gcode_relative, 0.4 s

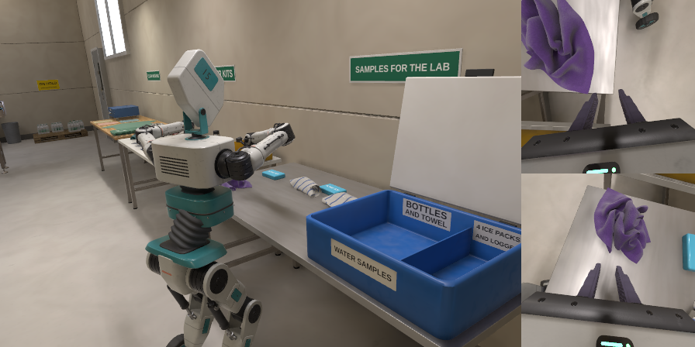R 500 164 102, 12 48 -87, 97 -25 0, 36. L 476 521 118, -1 0 -100, -99 17 1, 50. Base. Camera -962 -1156 687, 75 60 -28, 61 -79 -7

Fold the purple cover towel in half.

T1 G91 G1 X6.9 Y57.2 Z-33.7 A3.4 B-1.2 C-4.0 S35.6
T2 G91 G1 X58.5 Y-9.1 Z-43.6 A0.0 B0.0 C-7.6 S49.8
